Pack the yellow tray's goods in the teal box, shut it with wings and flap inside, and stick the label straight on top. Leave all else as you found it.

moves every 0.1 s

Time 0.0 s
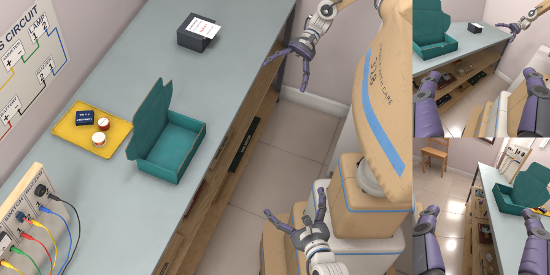C555 R560805525444524420418469548126t500426646i500574647e624734561 L553789400479528594592474528126t500575646i500426647e617755320

R501499499t500501500i500499500 L501499499t500499500i500501500
R494496504500504498500t500512500i500488500 L497498497499499501500t500488500i500512500
R484493512499511495500 L492497493497499501500t500488500i500512500
R478491518499516493500t500510499i500490499 L489496490495498502500t500490500i500511500
R476490520499517493500t500507499i500490499 L488496490495498502500t500493500i500511500
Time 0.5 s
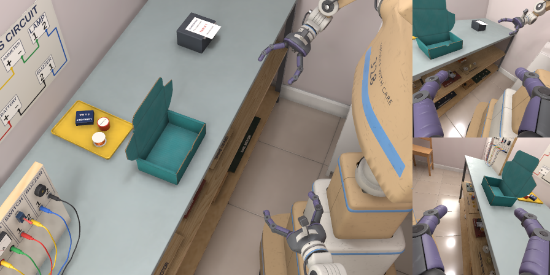C555 R553803530435527428424475560107t500438646i500561647e628733560 L549789398477531592592476531107t500562646i500439647e616755319

R477490519499517493500t500506500i500489500 L488497490495498502500t500494500i500511500
R476490519499517493500t500505500i500488500 L488497490495498502500t500495500i500511500
R476490520499517493500t500506500i500488500 L487496490495498502500t500494500i500511500
R476490520499517493500t500507500i500488500 L487496490495498501500t500493500i500504500
R476490519499517493500t500508500i500495500 L488497490495498501500t500492500i500504500
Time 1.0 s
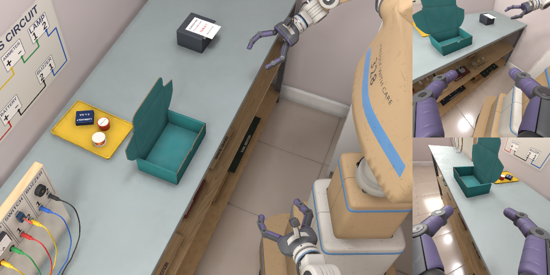C555 R540799542421535450443486581079t500448646i500544647e635734557 L542788393473539588592482536081t500552647i500454647e612753317

R475490519499517492500t500508500i500495500 L488497490495498502500t500492500i500503500
R475490519499517492500t500508500 L488497490495498502500t500501500i500507500
R475490519499517493500t500508500i500497500 L488496491495497502500t500492499i500521497
R476489519499517493500t500505500i500487499 L488496491495497502500t500498500i500500499
R476489519499517493500t500503500i500499500 L488497490495498502500t500498500i500494500
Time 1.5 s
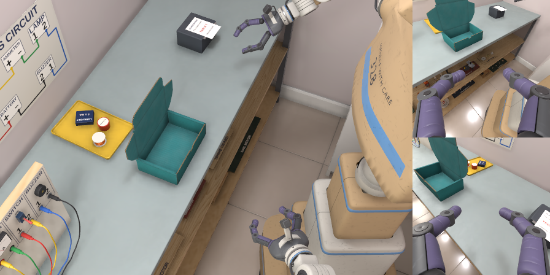C555 R524794555415547477472496596057t500461646i500534646e634737555 L534786388468547582590490542062t500543646i500464646e609752315

R475490519499517492500t500508499i500490498e486502503 L488496490495498502500t500501500
R475490519499517492500t500501500i500505500e482501505 L488497490495498502500
R475489520500517492500 L488496490495498502500
R475490519499517492500 L488497491495498501500
R475490518499517493500 L488496491495498502500
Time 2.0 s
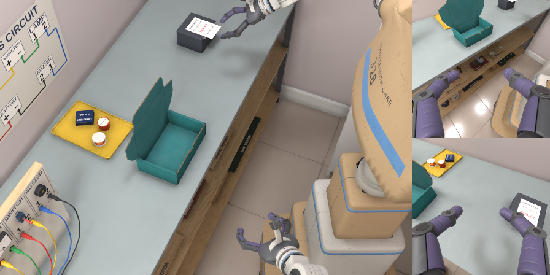C555 R510790566419559502503500600059t500462646i500537646e623738558 L527785383463553577589496545070t500543646i500457646e604750313

R475490518499517493500t500499500 L488497490495498502500
R482491514500512494500 L491497492496498501500
R493494507500506497500
R500497501
L502498500500500501500
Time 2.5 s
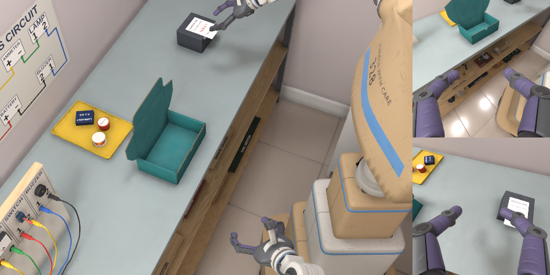C555 R504788571425564513518500598060t500462646i500538646e613739558 L523785380461556573588500547070t500543646i500457646e602749313

hold
hold
hold
hold
R502497499 L502498499
hold
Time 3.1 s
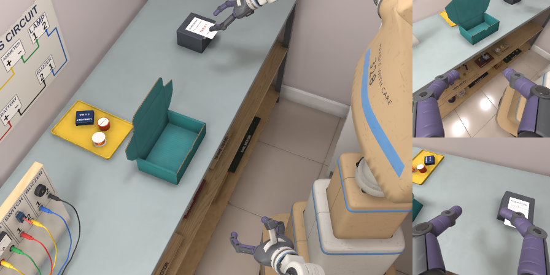C555 R504788571425564513517500598060t500462646i500538646e613739558 L523785380461556573588500547070t500543646i500457646e602749313

hold
R501498499
hold
B500499501
B500496506
B499491516
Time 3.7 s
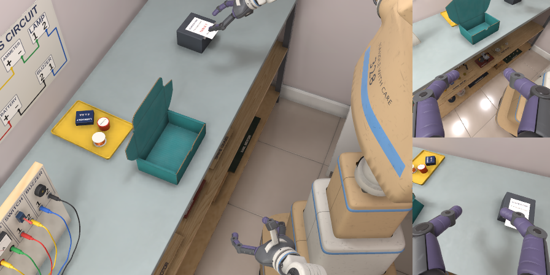C555 R503788571424564513517500599060t500462646i500538646e612739559 L524785380460556573588500548070t500543646i500457646e603749313

B499485528
B499478539
B499472548
B500467557
B500463565
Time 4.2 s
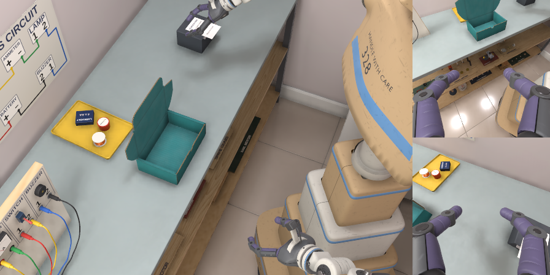C555 R479787563423564499499500600060t500462646i500538646e592739569 L534785379448556565578500563070t500543646i500457646e621749325

B500460571
B500457575
B500455578
B500454580
B500455578
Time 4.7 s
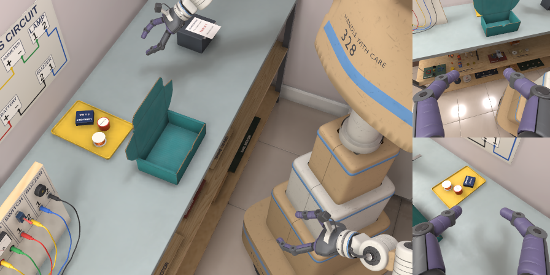C555 R448788544426564480473500596060t500462646i500538646e553739580 L548785380433556549559500580070t500543646i500457646e648749353

L501499499 B500456577
B500459572
B500461568
B499465561
B499470553
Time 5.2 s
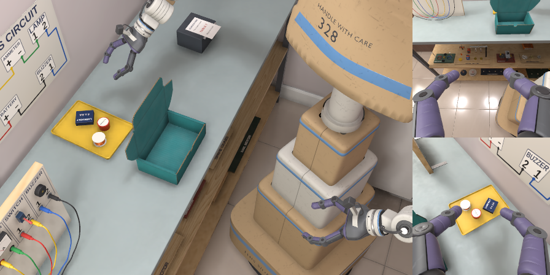C555 R423788518434564461449500586060t500462646i500538646e514739579 L562785385423556530536500593070t500543646i500457646e666749385

B499476543
B499482532
B500488521
B500494510
hold
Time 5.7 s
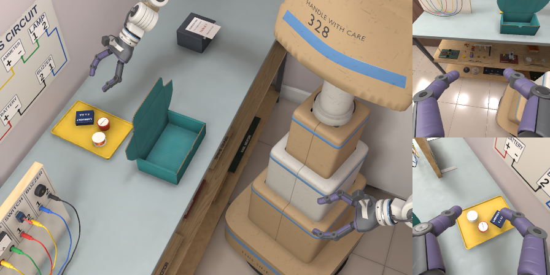C555 R415788505439564454440500580060t500462646i500538646e499739576 L567785388420556522526500597070t500543646i500457646e670749399

hold
hold
hold
hold
hold
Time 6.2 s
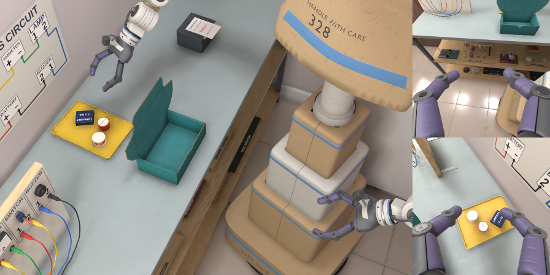C555 R415788505439564454440500580060t500462646i500538646e499739576 L567785388420556522526500596070t500543646i500457646e670749399

hold
hold
R501501500e502508496 L501502500
R501507500e506520492 L501508500e500508499
R501514501e507530490 L501515501e501514498
R502521501e508535489 L502520501e501519499
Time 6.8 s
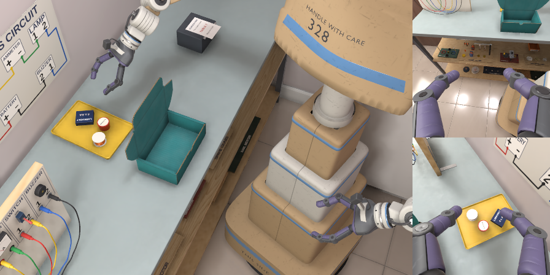C555 R415793505439564454440500580060t500462646i500538646e501746574 L567790388420556522526500596070t500543646i500457646e670752399

R501525500e508536488 L502525501e500521500
R501522500e505532490 L501523500e499521500
R501519501e504528493 L501520500e499520499
R501518501e503526494 L501518500e500519499
R501518500e502526494 L501518501e500519499
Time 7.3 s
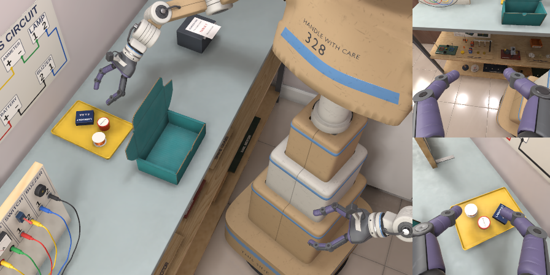C555 R415805505439564454440500580060t500462646i500538646e505763569 L567802388420556522526500596070t500543646i500457646e671763399

R501520500e503527493 L501520501e500520499
R501518500e502526493 L501519500e500520498
R502520501e503527493 L501520500e500521498
R501520500e503528492 L501520500e500521499
R501518500e503528490 L502519500e500520499
